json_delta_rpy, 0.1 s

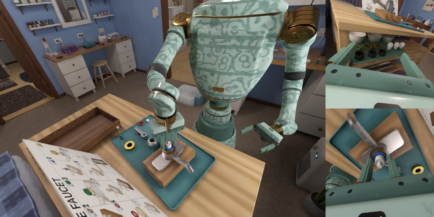R 566 -90 131, 0 0 -100, 74 -68 0, 34. L 270 210 -26, 74 -67 -7, -67 -74 6, 110. Base. Camera 867 89 567, -67 -42 -61, -47 88 -8

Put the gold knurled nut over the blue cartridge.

{"right": {"position": {"x": -0.6, "y": 0.4, "z": 4.5}}}
